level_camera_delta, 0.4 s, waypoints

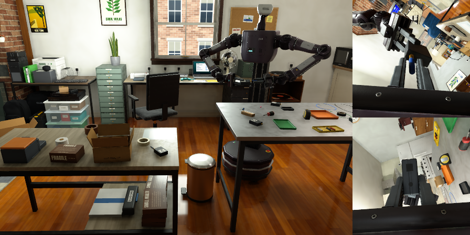R 533 404 1948, 75 4 -67, 11 98 19, 24. L 634 394 1939, -99 9 12, -6 49 -87, 17. Base. Camera 710, 0 34 94, 100 -1 0

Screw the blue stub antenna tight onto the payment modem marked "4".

R500500500500500500476 L500500500601491487500 B500500500
